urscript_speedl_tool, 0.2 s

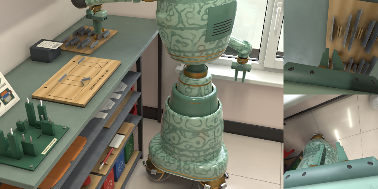R 569 1103 1965, -1 100 0, 92 1 -40, 30. L -253 773 1940, 0 100 0, -87 0 49, 12. Base. Camera 1652, -1 52 85, 100 2 0

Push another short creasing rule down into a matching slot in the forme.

speedl(in_tool([0.000, 0.000, 0.000, 0.00, 0.00, 0.00]), a=5) # right
rq_move(185) # right
speedl(in_tool([-0.219, 0.030, 0.029, 0.00, -0.02, -0.29]), a=5) # left
rq_move(227) # left
set_base([0.000, 0.000, 0.00])
